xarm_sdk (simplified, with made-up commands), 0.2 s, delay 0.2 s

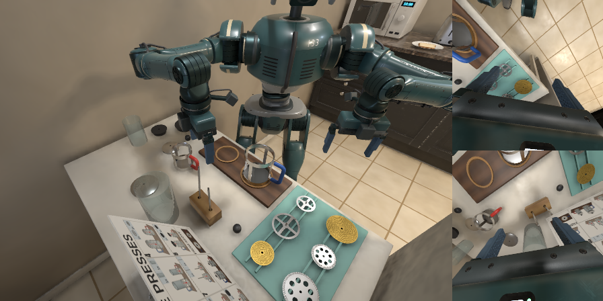R 476 -234 1051, -1 1 -100, 81 59 0, 98. L 374 184 1001, 0 0 -100, 0 100 0, 110. Base. Camera 874 -104 1424, -72 -11 -68, -15 99 0
right.set_servo_cartesian([476.4, -234.3, 1050.5, -179.8, -0.6, 126.1])
right.set_gripper_position(757)
left.set_servo_cartesian([373.7, 184.0, 1001.4, 180.0, 0.0, -180.0])
left.set_gripper_position(850)
base.move(0.0, 0.0, 0.0)

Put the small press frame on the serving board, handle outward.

right.set_servo_cartesian([479.1, -238.4, 1051.5, -180.1, -0.1, 124.6])
left.set_servo_cartesian([373.6, 184.1, 1001.7, 180.0, 0.0, -180.0])
base.move(-0.1, 0.1, 0.0)
